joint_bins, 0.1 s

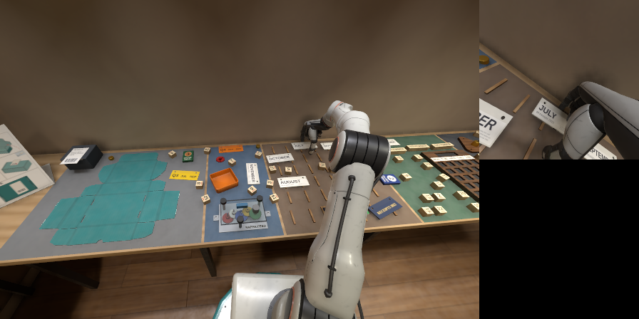R joints 20 47 63 9 50 -54, 818 -193 792, -7 0 -100, 99 14 -7, 65, tips 21 8 177, 22 126 178, 9 62 105, -14 57 93, -31 55 84. Torso joints 362. Base. Camera 25 158 1433, 72 2 -70, 3 -100 0

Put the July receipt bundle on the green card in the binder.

128 127 130 128 127 128 95 129 137 128 129 119 128 128 127 125 128 128 125 128 128 126 128 128 128 128
